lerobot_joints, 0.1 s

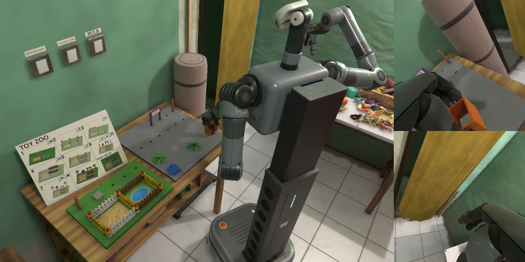R joints -28 68 66 122 -105 98 -156, 360 -452 485, 0 -1 -100, 92 -39 0, 96, tips 17 -13 122, 29 106 123, 6 107 125, -18 107 121. L joints -25 16 -41 128 -29 -73 46, 371 123 130, 0 0 -100, -99 -14 0, 41, tips 17 -18 123, 26 -75 124, 6 -75 124, -14 -42 56. Torso joints 753. Base. Camera -659 782 1107, 67 -38 -64, -47 -88 3
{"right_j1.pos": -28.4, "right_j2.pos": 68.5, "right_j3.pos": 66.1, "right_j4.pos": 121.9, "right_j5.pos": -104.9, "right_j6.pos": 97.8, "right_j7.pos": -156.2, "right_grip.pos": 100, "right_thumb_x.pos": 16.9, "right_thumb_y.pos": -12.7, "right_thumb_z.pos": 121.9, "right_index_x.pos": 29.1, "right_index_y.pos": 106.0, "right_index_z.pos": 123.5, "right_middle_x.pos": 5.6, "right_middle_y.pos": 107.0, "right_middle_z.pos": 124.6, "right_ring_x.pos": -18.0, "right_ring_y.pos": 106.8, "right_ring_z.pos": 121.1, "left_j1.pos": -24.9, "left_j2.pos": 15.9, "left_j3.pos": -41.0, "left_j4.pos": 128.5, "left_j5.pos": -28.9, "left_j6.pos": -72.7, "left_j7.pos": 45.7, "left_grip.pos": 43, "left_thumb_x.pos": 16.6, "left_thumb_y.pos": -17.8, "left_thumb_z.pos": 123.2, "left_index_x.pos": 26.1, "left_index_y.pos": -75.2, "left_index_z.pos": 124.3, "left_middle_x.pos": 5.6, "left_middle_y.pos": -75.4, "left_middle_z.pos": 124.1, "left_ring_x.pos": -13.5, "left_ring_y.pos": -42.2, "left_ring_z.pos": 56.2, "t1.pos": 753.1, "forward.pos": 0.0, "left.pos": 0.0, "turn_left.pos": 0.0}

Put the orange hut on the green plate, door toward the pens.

{"right_j1.pos": -28.4, "right_j2.pos": 68.4, "right_j3.pos": 66.0, "right_j4.pos": 121.9, "right_j5.pos": -104.9, "right_j6.pos": 97.7, "right_j7.pos": -156.2, "right_grip.pos": 100, "right_thumb_x.pos": 16.8, "right_thumb_y.pos": -12.7, "right_thumb_z.pos": 121.9, "right_index_x.pos": 29.1, "right_index_y.pos": 105.9, "right_index_z.pos": 123.5, "right_middle_x.pos": 5.6, "right_middle_y.pos": 107.0, "right_middle_z.pos": 124.6, "right_ring_x.pos": -18.0, "right_ring_y.pos": 106.8, "right_ring_z.pos": 121.1, "left_j1.pos": -29.2, "left_j2.pos": 20.9, "left_j3.pos": -34.6, "left_j4.pos": 132.9, "left_j5.pos": -23.6, "left_j6.pos": -69.8, "left_j7.pos": 44.4, "left_grip.pos": 28, "left_thumb_x.pos": 17.7, "left_thumb_y.pos": -32.6, "left_thumb_z.pos": 120.7, "left_index_x.pos": 25.2, "left_index_y.pos": -67.6, "left_index_z.pos": 123.2, "left_middle_x.pos": 5.6, "left_middle_y.pos": -67.6, "left_middle_z.pos": 122.1, "left_ring_x.pos": -13.4, "left_ring_y.pos": -42.3, "left_ring_z.pos": 56.1, "t1.pos": 753.4, "forward.pos": 0.0, "left.pos": 0.1, "turn_left.pos": 0.0}
